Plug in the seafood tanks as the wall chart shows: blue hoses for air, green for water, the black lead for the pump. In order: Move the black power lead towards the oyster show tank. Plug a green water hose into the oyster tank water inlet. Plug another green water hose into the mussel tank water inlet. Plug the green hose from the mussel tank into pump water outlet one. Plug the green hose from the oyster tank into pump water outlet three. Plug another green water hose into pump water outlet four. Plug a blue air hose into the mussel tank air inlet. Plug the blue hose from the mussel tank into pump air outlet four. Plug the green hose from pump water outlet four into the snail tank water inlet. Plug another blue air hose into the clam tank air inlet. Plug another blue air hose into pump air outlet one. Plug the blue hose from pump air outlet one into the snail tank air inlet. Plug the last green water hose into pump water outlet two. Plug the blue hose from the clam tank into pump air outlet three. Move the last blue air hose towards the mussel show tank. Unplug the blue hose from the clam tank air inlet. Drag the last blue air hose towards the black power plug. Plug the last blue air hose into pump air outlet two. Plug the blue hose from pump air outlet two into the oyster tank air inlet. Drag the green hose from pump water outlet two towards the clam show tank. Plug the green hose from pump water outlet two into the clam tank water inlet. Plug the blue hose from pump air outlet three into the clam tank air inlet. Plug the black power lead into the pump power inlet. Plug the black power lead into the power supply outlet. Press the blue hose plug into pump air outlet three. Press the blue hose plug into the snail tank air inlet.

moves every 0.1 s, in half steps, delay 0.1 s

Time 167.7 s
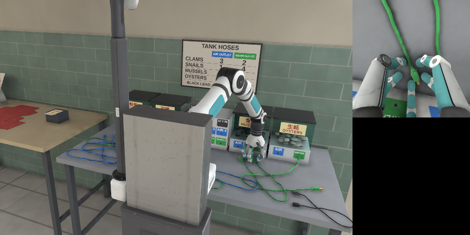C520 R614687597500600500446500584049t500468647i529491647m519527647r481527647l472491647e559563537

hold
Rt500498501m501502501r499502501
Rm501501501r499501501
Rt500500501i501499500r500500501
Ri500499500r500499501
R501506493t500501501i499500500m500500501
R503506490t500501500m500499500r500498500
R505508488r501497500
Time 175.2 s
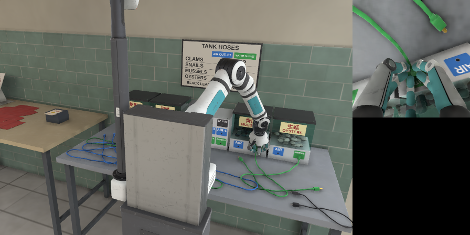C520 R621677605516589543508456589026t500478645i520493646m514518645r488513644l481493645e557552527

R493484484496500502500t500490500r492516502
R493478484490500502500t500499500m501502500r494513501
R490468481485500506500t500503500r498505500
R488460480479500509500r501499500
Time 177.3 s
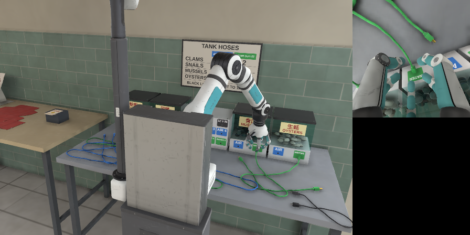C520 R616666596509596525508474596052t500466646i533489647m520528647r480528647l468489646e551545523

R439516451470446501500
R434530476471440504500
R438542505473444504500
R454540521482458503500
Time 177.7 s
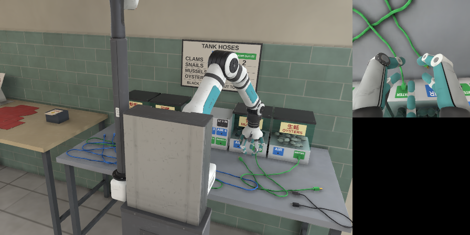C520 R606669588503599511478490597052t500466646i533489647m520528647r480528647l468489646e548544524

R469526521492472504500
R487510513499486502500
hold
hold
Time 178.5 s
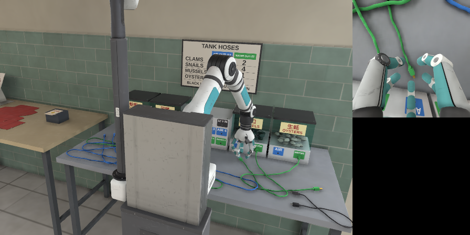C520 R597676592500600500451500587052t500466646i532489647m520528647r480528647l468489646e548549531

R514540509500502500500t500504500i496501500m497496500r503496500l504501500
R512546507t500501500i497501499m498498499r502498499
R507536504t500506498i490503496m494492496r506492496l509503497
R503520500t500502500i499500500m500499500r500499500l502501500
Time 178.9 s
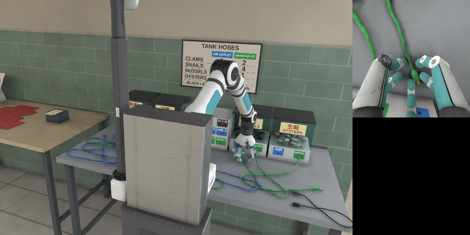C520 R600686594499600500452500588041t500470646i527491646m516523646r484523646l472491646e552554535

R500508497t500504499i494502498m497495498r503495498l505502498
Rt500508497i489504495m493490495r507491495l510504495
R498502499t500498501i504499501m502503501r498503501l497499501
Rt500497502i504499503r498504503l496499503
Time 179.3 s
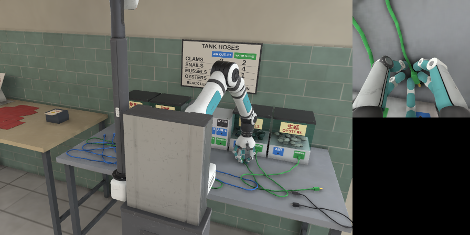C520 R600687594500600500452500588029t500476645i519494644m514517644r486517644l479493644e553556536

Rt500499503i503499504m502506503r501502503l497499504
Rt500504502i495501502r504497502l504501502
Rt500508501i492502501m501502501r506494501l508502501
Rt500510500i493502500r507492500l510503500
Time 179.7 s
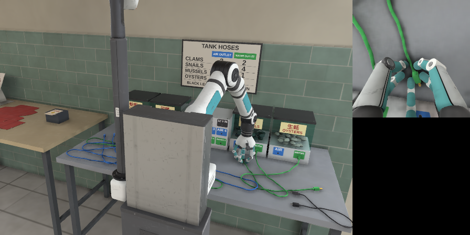C520 R600687594500600500452500588031t500478647i520494647m516522647r487517647l479493647e553556536

Rt500505500i495502500r503495500l505502500
Rt500506500i495502500r504495500l505502500
Rt500507496i490502495m494492496r506493495l508503495
Rt500513492i482505489m488484491r511486489l516505490
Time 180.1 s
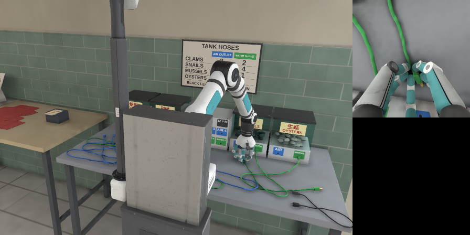C520 R600687594500600500452500588024t500484648i516496648m517523647r490512648l486496647e553555536

Rt500518489i475507483m484479487r515481484l521507485
Rl517506489
Ri478504486m488487491l513505491
hold
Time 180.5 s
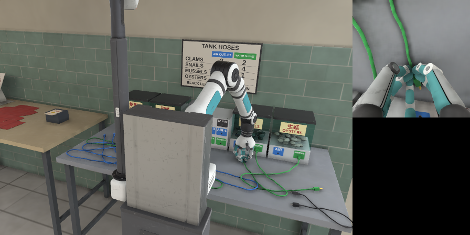C520 R600687594500600500452500588009t500489645i512500645m509511641r490507645l497499641e553556536

Rt500509495i484501491m496496498r512489491l505502497
Rt500505497i489499495m499501500r509494495l500500501
Rt500503499i493499497m501503502r506497497l497499502
Rt500498500i498497499m502505503r503501499l492498504
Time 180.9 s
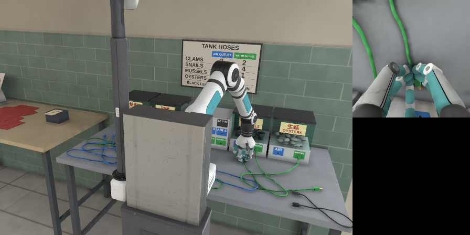C520 R600687594500600500452500588010t500489645i513500645m510512642r490508646l497498641e553556536

Rt500488501i508494501m505509504r497510501l482495505
Rt500482501i515492501m507512504r493515501l476493506
Rt500483501i516491501m505511502r493516501l478493505
Rt500486501i514492501m504509501r494514501
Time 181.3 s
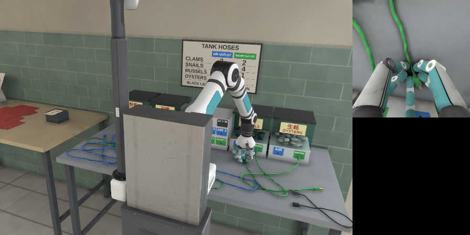C520 R600687594500600500452500588031t500477646i521495646m516520646r486516646l480494646e553556536

Rt500490501i511494501m503507501r495511501l492497501
Rt500493501l493498501
Rt500498500i502499500m501501500r499502500l498500500
Rt500508497i489504496m494491496r507490496l510503496
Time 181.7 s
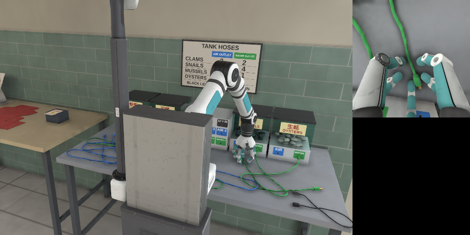C520 R600687594500600500452500588050t500466646i532489646m518526646r481527646l472491646e553556536

Rt500515495i480507492m489483492r512482492l519506492
Rt500516494i478508490m487482490r513481490l520507490
Ri486505494m491488493r509488493l514505493
Rt500490505i514496507m505513506r494513506l484495507
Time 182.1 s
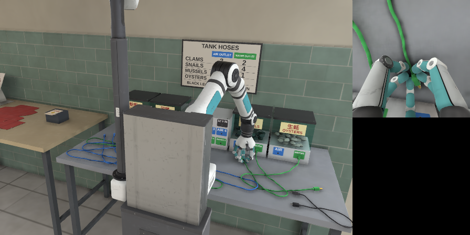C520 R600688594500600500452500588021t500480641i514495639m513512641r487512640l490497638e553556536

Rt500486507i520494510m507517508r492518509
Rt500486506i520494508m508518507r492519508
Rt500490504i507498502m506513504r495512504
Rt500494502r497509502
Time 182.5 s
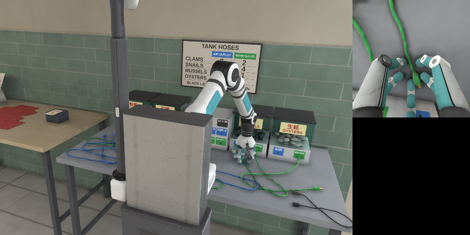C520 R600687594500600500452500588048t500468647i530490647m518526647r482525647l473491646e552555536

hold
Rt500497501i498500499m503504501r498504501
Rt500498501m502502501
Rt500499500r499502500
Rm501500500r499501500
Rt500500499m501499500r499500500
R499506502m500499500r500499500
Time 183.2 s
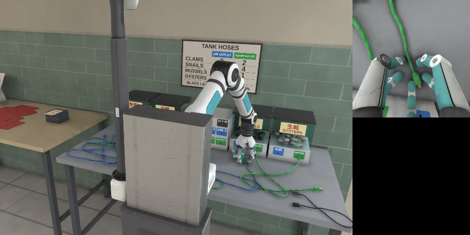C520 R600687594500600500452500588053t500466648i530490646m520529648r481529647l472491646e552555536

R499506504t500502499m500498500r500498500
R499506507t500502500m499498500
R499506507t500503500m498498500r500499500
hold
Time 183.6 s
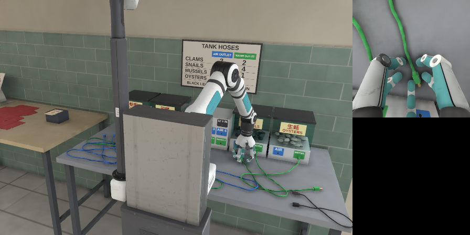C520 R600687596500600500452500588048t500468647i529490646m520525647r482526647l472491646e553556536

Rt500502500m498500501
hold
Rr500500501
Rt500501500m498501500
hold
Rm498502500
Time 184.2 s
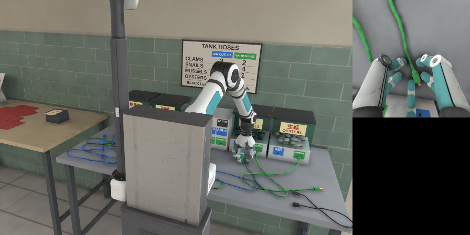C520 R600687596500600500452500588044t500470647i529490646m518524647r482525647l472491646e553556537

hold
R500504497500502500500
Rr499500500
R498504496500500500500
hold
Rt500499500
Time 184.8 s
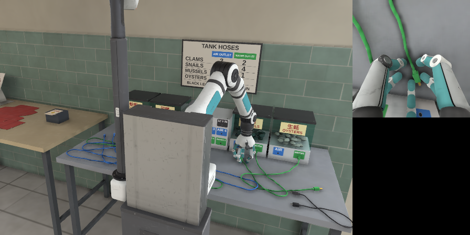C520 R600687596500600500453500588044t500471646i529490646m517525647r482525647l472491646e552556536

R498504499
Rm501500500
hold
Rr499500501
Ri500501501m502500501
hold
Rt500499501
hold
Ri500501500
hold
hold
Ri500501500
hold
Rt500500499r498501500
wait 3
Rm502501500
